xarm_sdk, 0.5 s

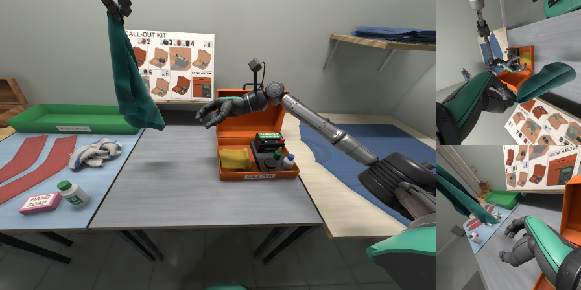R 550 -102 1030, -32 83 -45, 95 29 -14, 40, tips 15 19 124, 24 74 125, 6 74 125, -10 40 66, -21 39 59. L 599 61 1280, 71 -22 -66, 58 72 38, 0, tips 11 -39 125, 24 -46 124, 6 -50 125, -10 -43 56, -22 -42 51. Base. Head -16 33. Camera 164 -25 1280, 71 -23 -66, -27 -96 4
right.set_servo_cartesian([550.5, -101.8, 1029.7, -162.6, -61.9, 91.5])
right.set_gripper_position(354)
right.move_thumb(15.0, 19.3, 124.3)
right.move_index(24.0, 74.2, 125.3)
right.move_middle(6.2, 74.4, 125.0)
right.move_ring(-10.1, 40.4, 66.1)
right.move_little(-21.2, 38.9, 59.5)
left.set_servo_cartesian([598.7, 60.5, 1280.0, 150.0, 40.0, 120.7])
left.set_gripper_position(0)
left.move_thumb(11.4, -38.6, 124.5)
left.move_index(23.6, -46.3, 124.4)
left.move_middle(5.8, -50.5, 125.3)
left.move_ring(-10.5, -43.1, 55.6)
left.move_little(-22.0, -41.9, 50.9)
base.move(0.0, 0.0, 0.0)
head.move(-16.0, 32.7)

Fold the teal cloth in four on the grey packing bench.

right.set_servo_cartesian([550.0, -98.8, 1030.9, -162.7, -62.3, 90.7])
right.set_gripper_position(345)
right.move_thumb(15.0, 21.3, 124.3)
right.move_index(24.0, 74.3, 125.3)
right.move_middle(6.1, 74.4, 124.9)
right.move_ring(-10.1, 40.4, 65.8)
right.move_little(-21.4, 39.4, 59.1)
left.set_servo_cartesian([598.7, 60.5, 1280.1, 150.0, 40.0, 120.7])
left.move_thumb(16.9, -58.4, 117.3)
left.move_index(20.7, -38.7, 121.5)
left.move_middle(5.3, -42.5, 121.2)
left.move_ring(-10.7, -42.8, 55.6)
left.move_little(-21.3, -41.2, 51.2)
base.move(-0.1, 0.1, 0.0)
head.move(-16.0, 32.6)
